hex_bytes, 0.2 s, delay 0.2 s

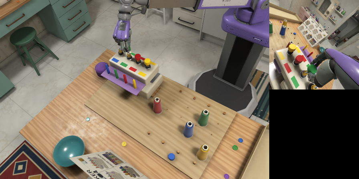R -122 751 794, 0 100 0, -28 0 -96, 24, tips 15 28 122, 24 67 123, 6 67 123, -8 29 64, -17 31 57. Base. Camera 1037, -9 81 58, 99 11 0

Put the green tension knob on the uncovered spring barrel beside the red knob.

800800800800800800E7C800800800800800800800800800800800800800800800800800800
